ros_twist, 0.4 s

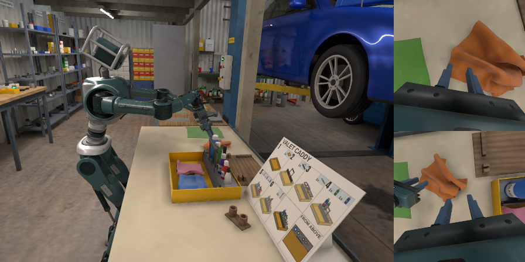R 603 -106 164, 39 0 -92, 10 -99 4, 36. L 689 54 36, 44 -22 -87, -44 -90 0, 33. Base. Camera 306 -1448 588, 17 93 -31, 99 -16 4

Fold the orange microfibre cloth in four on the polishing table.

right_twist: {linear: {x: 0.000, y: 0.000, z: 0.000}, angular: {x: 0.00, y: 0.00, z: 0.00}}
right_gripper: {position: 0.036}
left_twist: {linear: {x: 0.000, y: 0.000, z: -0.015}, angular: {x: 0.00, y: 0.00, z: 0.00}}
left_gripper: {position: 0.033}
cmd_vel: {linear: {x: 0.000, y: 0.000}, angular: {z: 0.000}}
